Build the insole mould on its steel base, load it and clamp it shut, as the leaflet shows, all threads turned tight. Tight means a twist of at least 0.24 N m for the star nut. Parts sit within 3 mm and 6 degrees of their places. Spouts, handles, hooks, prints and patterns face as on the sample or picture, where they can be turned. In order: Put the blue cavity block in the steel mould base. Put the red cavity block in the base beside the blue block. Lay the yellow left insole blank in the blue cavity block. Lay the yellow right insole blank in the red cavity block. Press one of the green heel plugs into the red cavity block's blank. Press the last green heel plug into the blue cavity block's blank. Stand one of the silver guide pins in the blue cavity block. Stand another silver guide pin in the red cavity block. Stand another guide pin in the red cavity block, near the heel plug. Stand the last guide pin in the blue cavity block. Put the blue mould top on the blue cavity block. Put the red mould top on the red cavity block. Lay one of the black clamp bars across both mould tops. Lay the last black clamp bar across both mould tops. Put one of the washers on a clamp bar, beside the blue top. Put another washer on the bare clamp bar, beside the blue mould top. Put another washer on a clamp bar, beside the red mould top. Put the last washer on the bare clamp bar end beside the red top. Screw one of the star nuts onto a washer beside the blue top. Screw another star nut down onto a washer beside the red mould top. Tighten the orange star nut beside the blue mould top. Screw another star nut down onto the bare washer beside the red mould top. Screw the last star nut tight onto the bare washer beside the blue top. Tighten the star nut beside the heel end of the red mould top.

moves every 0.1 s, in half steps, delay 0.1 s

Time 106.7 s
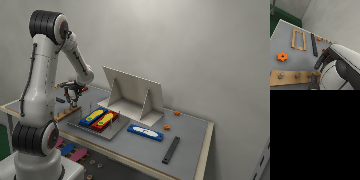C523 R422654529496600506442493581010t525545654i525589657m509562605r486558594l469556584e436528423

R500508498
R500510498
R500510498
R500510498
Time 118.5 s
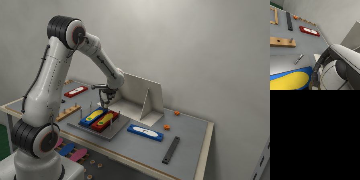C523 R471655532500600507465494593000t525553653i526577656m509564589r486561580l469559572e449531426

R500514498
R500516498
hold
R500498500
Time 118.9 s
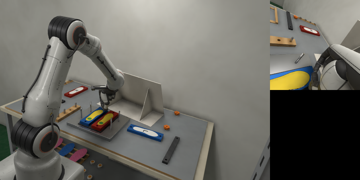C523 R471656532500600507465493593000t525553653i526577655m509564589r486561580l469559572e449531427

hold
hold
R500500498
hold
hold
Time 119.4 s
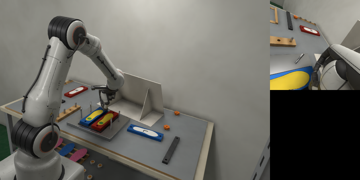C523 R471655532500600507464494593000t525553654i526577656m509564589r486561580l469559572e449531426

Rt502517492i503484491
Rt501507497i501494497
Rt500499500i499500500
R499502498i498501500
Rt500498500i499501500
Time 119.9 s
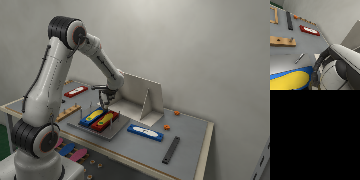C523 R471655532500600507465494593000t525551654i526578656m509564589r486561580l469559572e449531426

Rt500498500i499502500
Rt500495500i499506499m500499502r500499501l500499501
Rt500492501i499510500m500499508r500499502l501498505
Rt500495500i499508500r500497509
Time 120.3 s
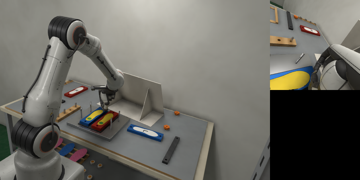C523 R471656532500600507464494593005t524548654i526583655m509563590r486560580l468559573e449531426

Rt500499500i499503501m499500509r500498506l501498508
Rt500501500m499500508r500499504l500499505
Rm500499507r500500503l500500504
Rm500499505l501500502
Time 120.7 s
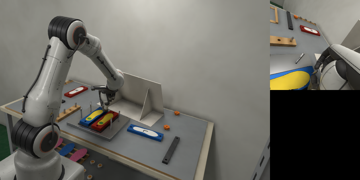C523 R471656532500600507464494593010t524545654i525589657m509562602r486558587l469556581e449531426

Rr500500503l501500502
Rr500500503l501500502
R500496498r500500503
Rr500500503l501499502
R500486498
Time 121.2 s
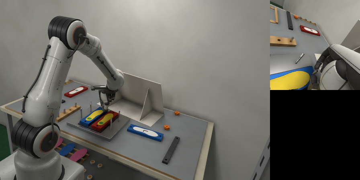C523 R471655532500600507464494593009t524545654i525589657m509561605r486558592l470556584e449531426

R499472498
R492460508
R478458522
R456470545
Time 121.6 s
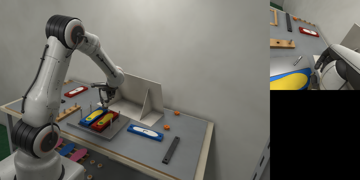C523 R470649533500600507465494593009t524545654i525589657m509561605r486558594l470555585e447530424

R437484567
R420496568
R411498555501500502500
R403498520
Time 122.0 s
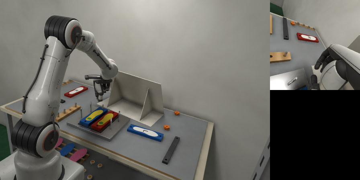C523 R456647547500600506464495593009t524545654i525589657m509561605r486558594l470555585e443532431

R399498484
R399504458504498501500
R409514452
R437532463501500502500
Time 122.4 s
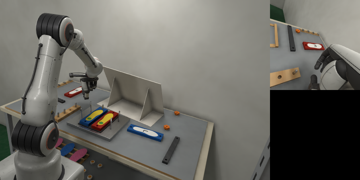C523 R432648543499600507464493593009t524545654i525589657m509561605r486558594l470555585e436529425

R468542480
R488530491
R497510495
hold
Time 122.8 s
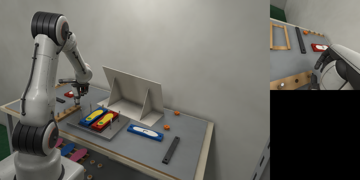C523 R427654540499600507464493593009t524545654i525589657m509561605r486558594l470555585e435529426

hold
R502498499
R502500499
R502504499
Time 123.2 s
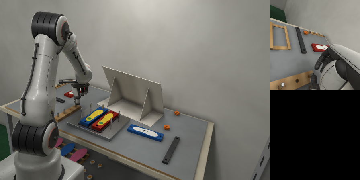C523 R427655540498600507464492593009t524545654i525589657m509561605r486558594l470555585e435529426

R502508499
R502510499
R502508499
R500508498
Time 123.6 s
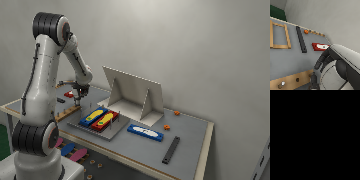C523 R428657540498600507464493593009t524545654i525589657m509561605r486558594l470555585e436530428

R500508498
R500510498
R500510498
R501510496
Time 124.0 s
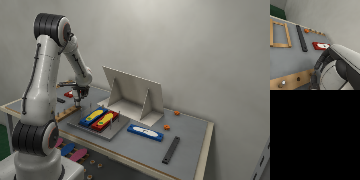C523 R428659541498600507464493593009t524545654i525589657m509561605r486558594l470555585e436531429

R500508498
R500504498
R500500498500498500500
hold
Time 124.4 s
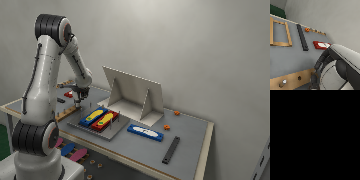C523 R427661541498600507464493593009t524545654i525589657m509561605r486558594l470555585e436531430

hold
Rt500503500i501496500
R500496498t500505500i501495500
Ri501495500
Rt500503500i500495500
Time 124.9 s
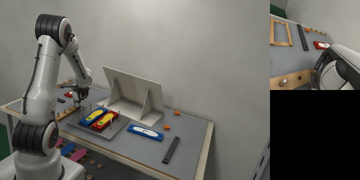C523 R427661541498600507464493593004t524548654i526585657m509561605r486558594l470555585e436531430

Rt500502500i500495500
R501498496t500502500i500495500
Rt500503500i501494500
Rt500504500i501494500
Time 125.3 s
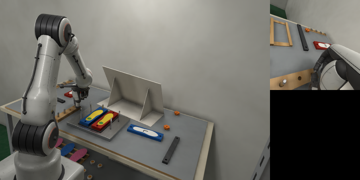C523 R427661540498600507463493593000t524551655i526580657m509561605r486558594l470555585e436531430

R500498498t501504498i501495497r500500499l500500499
Rt501512494i502488492m500500496r500500496l500501497
Rt503520489i504481487l501500496
Rt503521489i504480487m500500495r500500496l501501496
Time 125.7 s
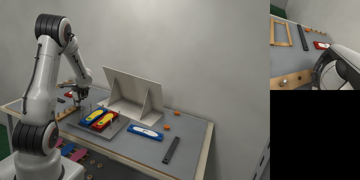C523 R427661540498600507464493593000t524553654i526577656m509562602r486557590l470556582e436531430

Rt503522488i504479487m500500495r500500496l501501496
Rt503522489r500500496
Rm500500496r500501496l501501497
Rm500500496r500501496l500501497
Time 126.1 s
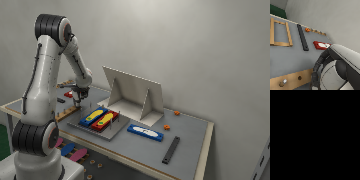C523 R427661540498600507464493593000t524553654i527577656m509562597r486558586l470557578e436531430

hold
Rm500500496r499501496l500501497
hold
R500494498m500501497r499501497l500501497
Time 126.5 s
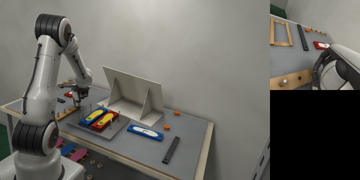C523 R427661540498600507463493593000t524553654i527577656m509562592r486559581l469558574e436531430

R500484498
R502470499t504522488m500502498r500502499
R506456499500502500500
R520448503500504500500
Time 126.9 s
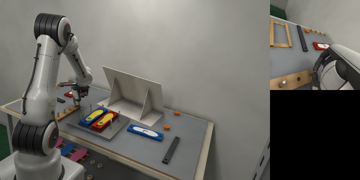C523 R428657540498600507464493593000t524553654i527577656m509563590r486560580l469559572e436530427

R547446509500506500500
R574454517500508502500
R592470522500510502500
R598486521500512500500
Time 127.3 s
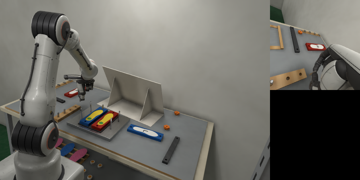C523 R439646543498600508469492595000t524553654i527577656m509564589r486560580l469559572e439529425

R600494513500512498500
R600498501500512498500
R599498480500512498500
R594500460500512500500
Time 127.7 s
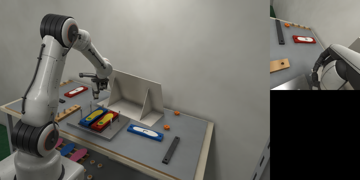C523 R461645545499600507477492597000t524553654i527577656m509564589r486560580l469559572e444530426

R586498442500512498500
R578500432500512498500
R574502429500510498500
R569510432498510500500t505522488r499501499
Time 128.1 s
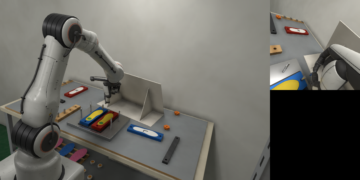C523 R479646533499600508486492599000t524553654i527577656m509564589r486560580l469559572e447528419

R549518450
R528524470
R512518484
R503506495499502498500
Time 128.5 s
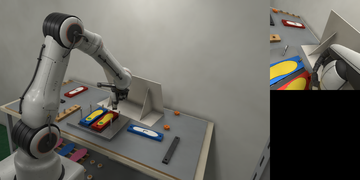C523 R489650523499600508489492599000t524553654i527577656m509564589r485561579l469559572e449528418

hold
hold
R499498498
hold
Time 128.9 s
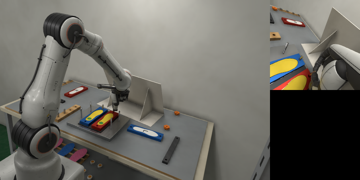C523 R489650523500600507490493599000t524553654i527577656m509564589r485561579l469559572e449528418

R499498498
R499498498
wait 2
R499500498
R499502498499498498500
R500504498
